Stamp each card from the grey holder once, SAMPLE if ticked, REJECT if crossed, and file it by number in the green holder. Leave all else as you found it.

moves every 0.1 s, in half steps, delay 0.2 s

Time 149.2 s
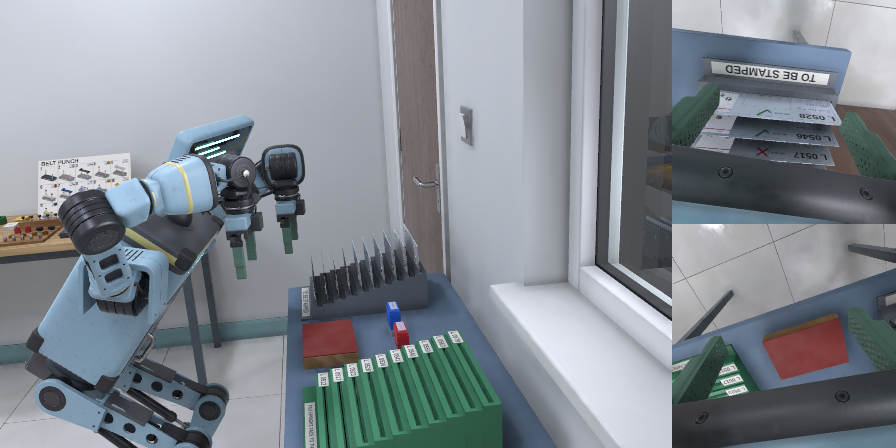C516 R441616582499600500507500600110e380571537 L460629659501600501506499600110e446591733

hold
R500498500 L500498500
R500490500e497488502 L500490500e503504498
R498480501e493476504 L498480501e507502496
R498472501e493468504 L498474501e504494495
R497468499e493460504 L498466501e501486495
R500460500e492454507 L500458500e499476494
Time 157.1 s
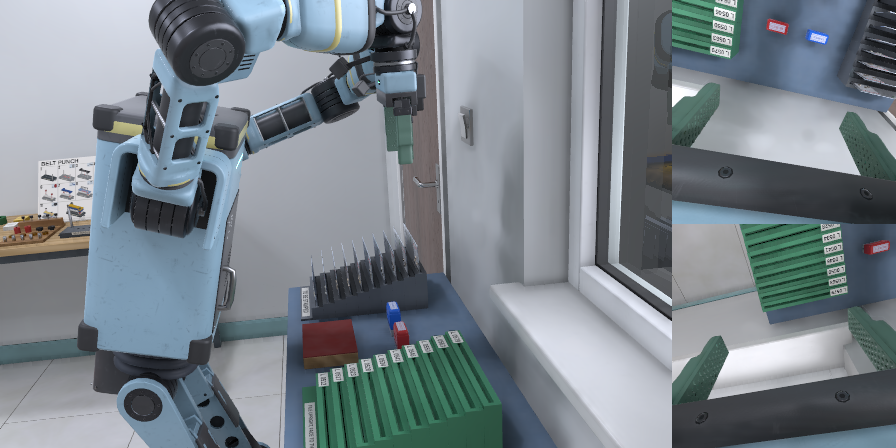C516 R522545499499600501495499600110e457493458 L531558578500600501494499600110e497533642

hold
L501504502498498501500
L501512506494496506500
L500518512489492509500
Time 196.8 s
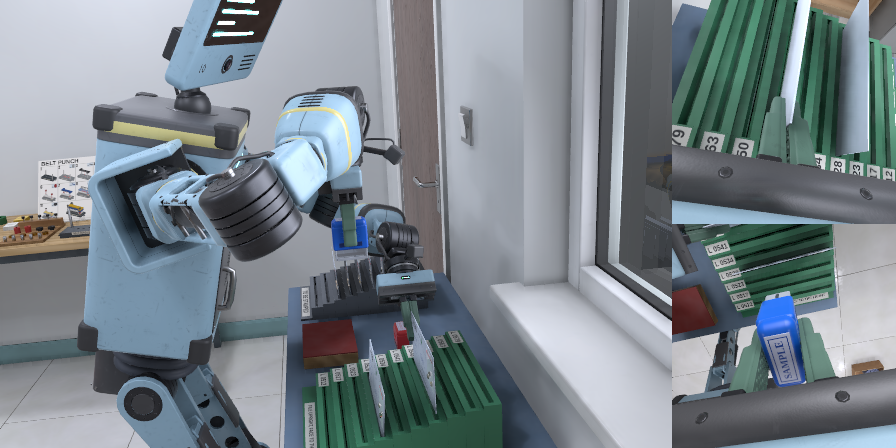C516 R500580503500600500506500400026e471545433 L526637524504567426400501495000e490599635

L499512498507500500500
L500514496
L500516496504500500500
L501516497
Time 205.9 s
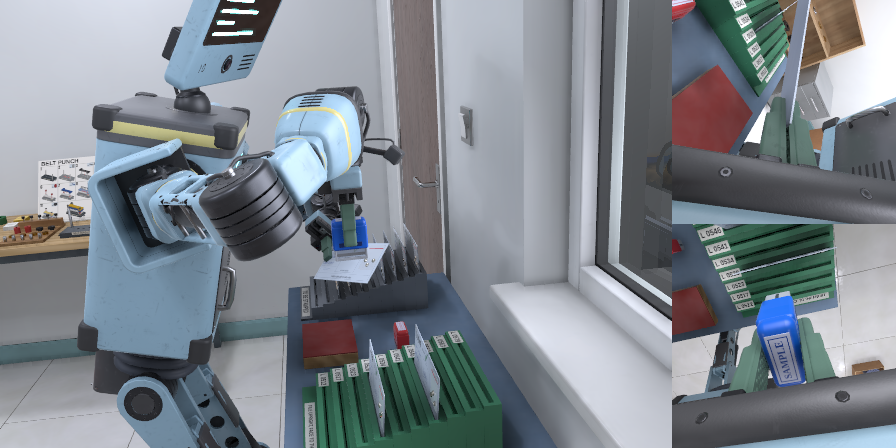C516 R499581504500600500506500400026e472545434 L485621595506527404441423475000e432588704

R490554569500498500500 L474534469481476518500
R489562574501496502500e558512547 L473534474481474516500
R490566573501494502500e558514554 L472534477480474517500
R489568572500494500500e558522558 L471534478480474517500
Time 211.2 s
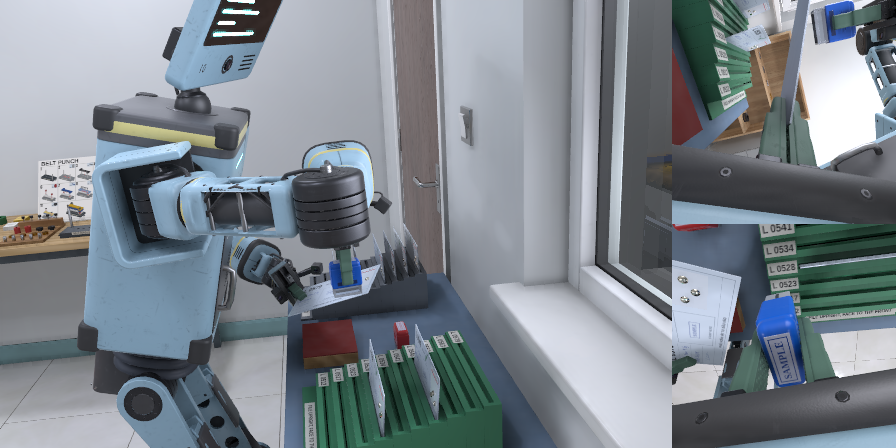C516 R497605530501600503516502401026e492550451 L474631575530494405451414490000e409617686

R506426429497510502500 L547470474517522474500
R506428424498508501500 L551470472517522474500
R506434424498508501500 L554472470518520475500
R508448432498506501500e448488464 L558474468520518474500
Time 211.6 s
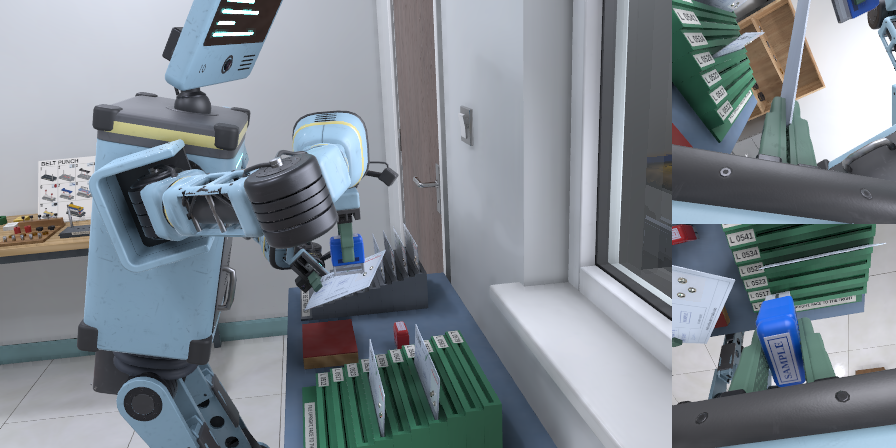C516 R498588514500600501509501400026e479544439 L484625569512502401433426490000e434613688

R509464448 L561474466520518472500
R507482473500502500500 L562478463521518473500
R504496491 L565482461522516475500
L569484459521516473500
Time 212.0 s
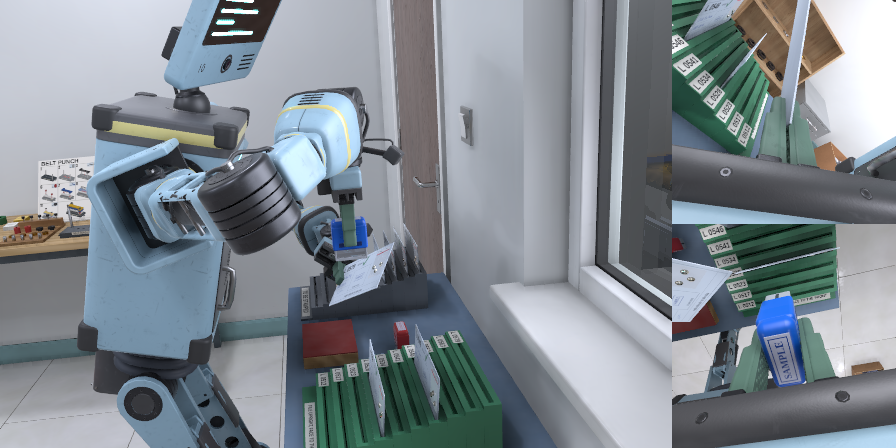C516 R500580503500600501506501400026e470543433 L497619561500517401418443490000e457606682

L571486455521514473500
L576490452522512475500
L579494448524512474500
L581502445526510473500e576454424
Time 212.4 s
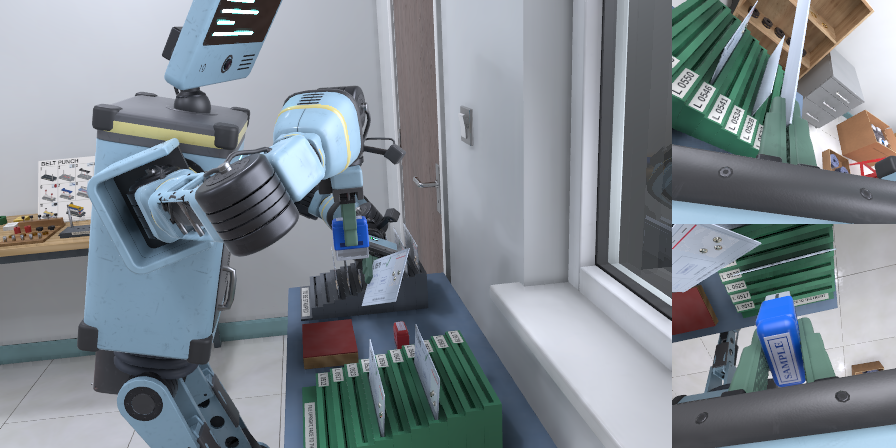C516 R500580503500600500506500400026e470543433 L513616551494534406408463492000e477599670

L585506443526508473500e568452415
L585514440525508476500e558458405
L583520436525506476500
L579534437526504477500
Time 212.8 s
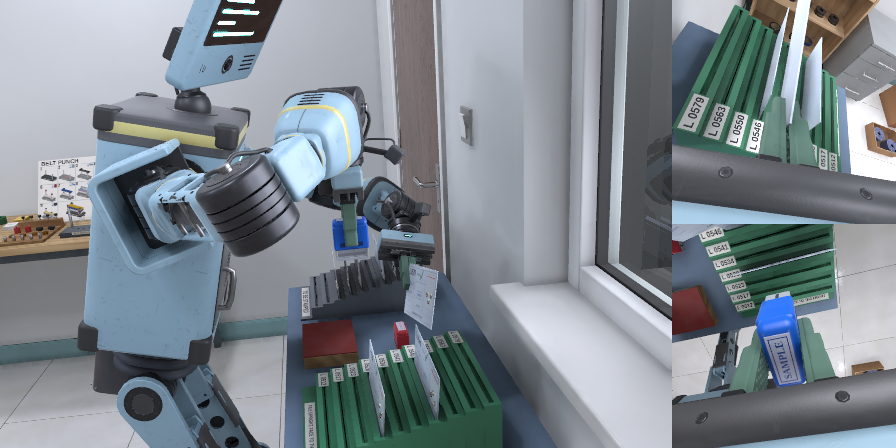C516 R500579503500600500506500400026e470543433 L531618539496552415402483495000e492589651

L573538443523502479500
L553538459515500486500
L530536475509498492500
L514522489504498495500
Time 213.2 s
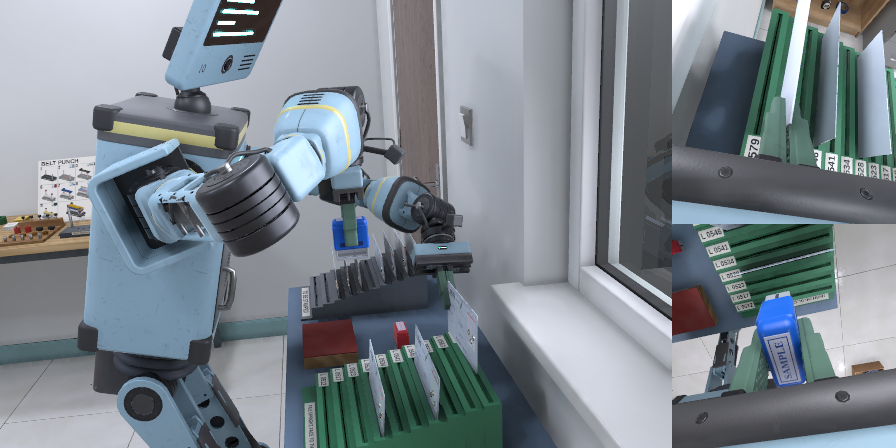C516 R500580503500600500506500400026e470543433 L546625526502566425400498496000e497584629

R498500501 L503508498
hold
hold
L500506500
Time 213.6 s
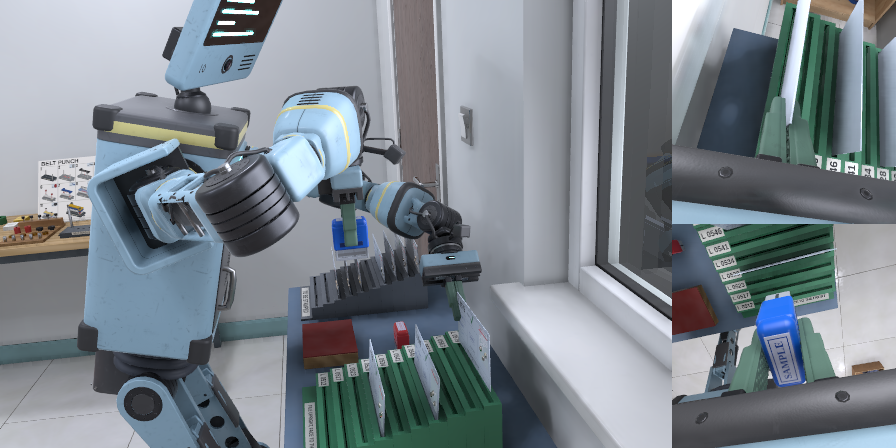C516 R500580503500600500506500400026e470543433 L548628525504567426400500495000e497585626

L503512501
L501516502
L499518503
L499516505
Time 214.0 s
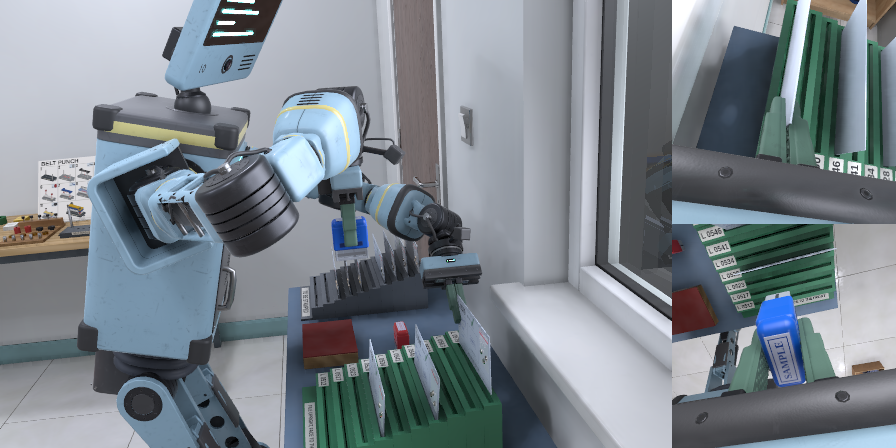C516 R500580503500600500506500400026e470543433 L548630525504567426400500495000e497586625

L500512504502500499500
L501510502504500500500
L501512497507500500500
L500514496
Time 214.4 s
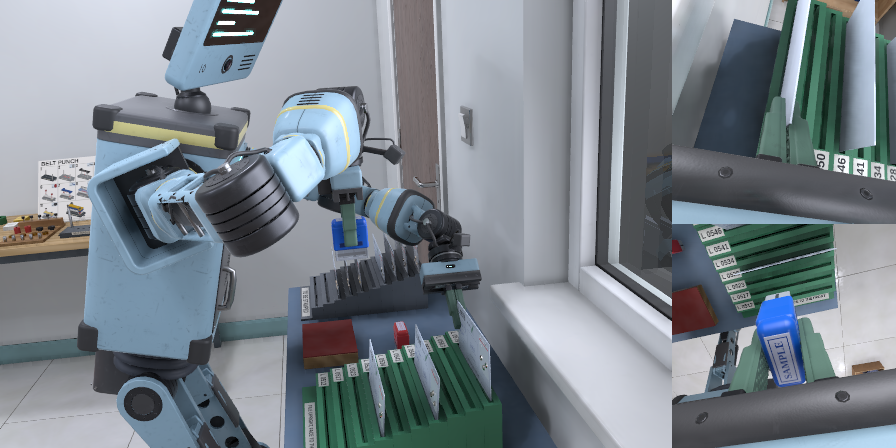C516 R500580503500600500506500400026e470543433 L548633526504568427400501495000e496587625

L500518496504500500500
L498516497
L499510498
L501506502
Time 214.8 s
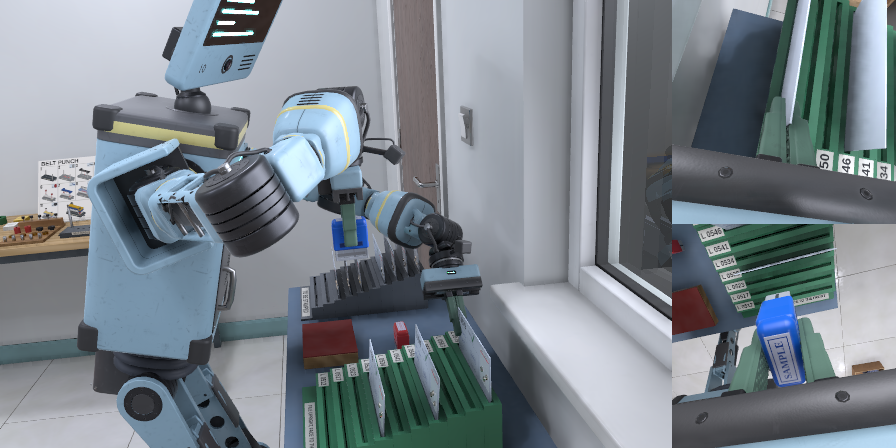C516 R500580503500600500506500400026e470543433 L548637525504571429400501495000e496587622

hold
hold
L500502500500500500512
hold
hold
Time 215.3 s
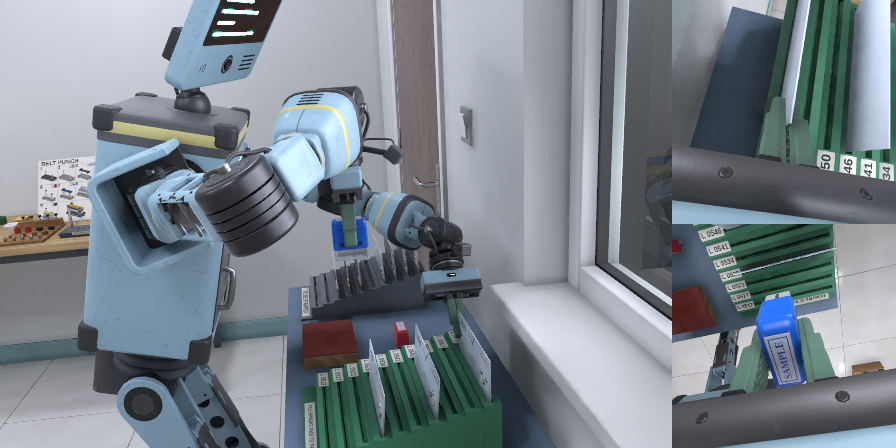C516 R500580503500600500506500400026e470543433 L548637525504571429400501495001e496587622

hold
L500488507
L499470522
L500456535
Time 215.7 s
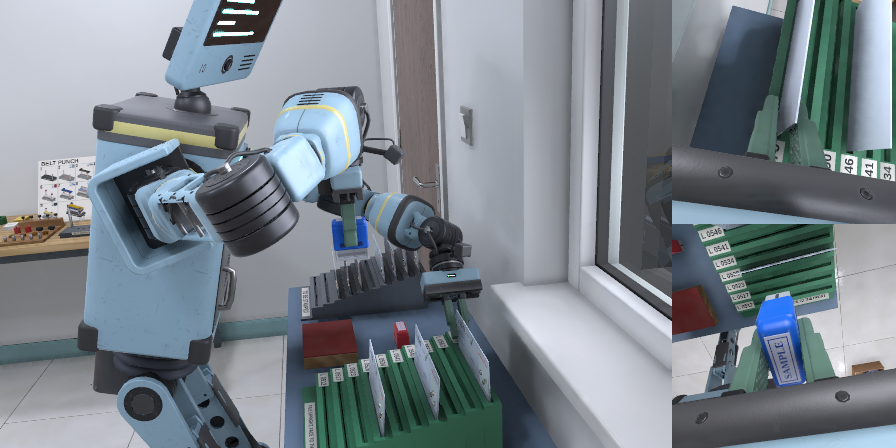C516 R500580503500600500506500400026e470543433 L548637525504571429400501495013e496587623

L499448540
L495454550496500500500
L491466566489500502500
L486480585483502503506
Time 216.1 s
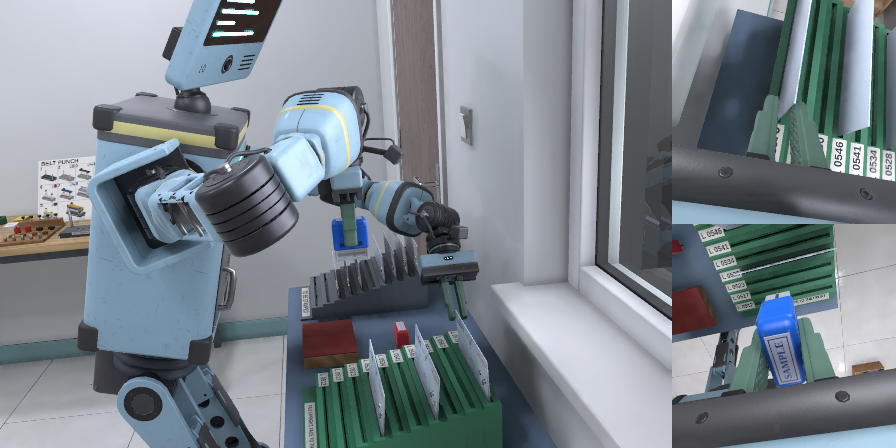C516 R500580503500600501506501400026e470543433 L548627533505570429400501495013e497583635

L481488597480502502500
L478494604479502501500
L478496604479502501500
L475498603482500501500
